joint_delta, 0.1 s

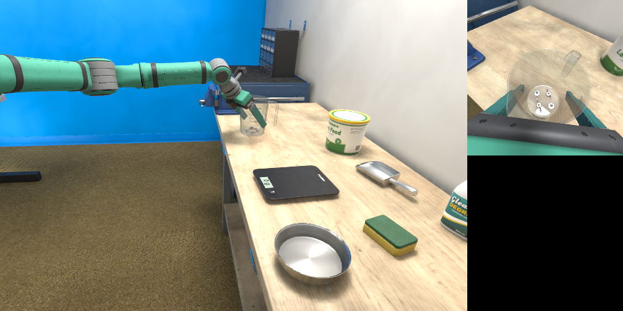R joints -68 78 81 60 -59 -55 155, 787 564 68, 56 32 -77, 49 -87 0, 110. Camera 532 -536 454, 14 89 -44, 99 -14 3

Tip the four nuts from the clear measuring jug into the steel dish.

R490520489543500464475490
